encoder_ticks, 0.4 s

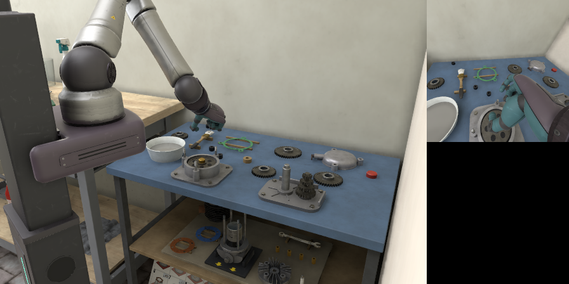R joints -43 57 -48 132 -37 -61 88, 464 84 153, 10 49 -87, 98 -19 0, 33, tips 16 12 114, 16 77 110, 7 43 74, -10 40 66, -22 40 59. Torso joints 795. Base. Camera -256 -797 572, 60 70 -38, 76 -65 -1
1558,2700,1507,3555,1629,1349,3048,33,16,12,114,16,77,110,7,43,74,-10,40,66,-22,40,59,795,0,0,2048

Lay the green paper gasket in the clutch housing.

1634,2775,1445,3193,1271,1345,3038,26,16,18,107,16,73,107,7,43,74,-10,40,66,-22,40,59,794,0,0,2048
